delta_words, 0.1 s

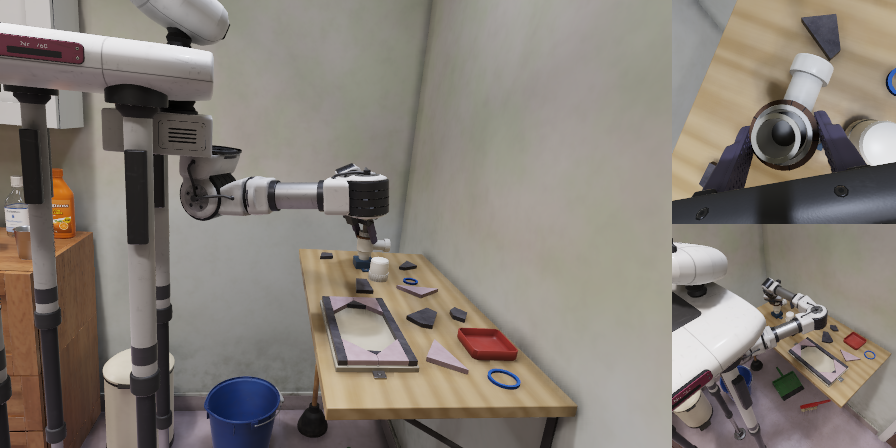R 131 361 1328, 36 88 31, 66 0 -75, 58. Base. Camera 463, 2 24 97, 100 -9 0

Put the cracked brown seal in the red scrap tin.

R right 1 up 27 close 23 B500500500
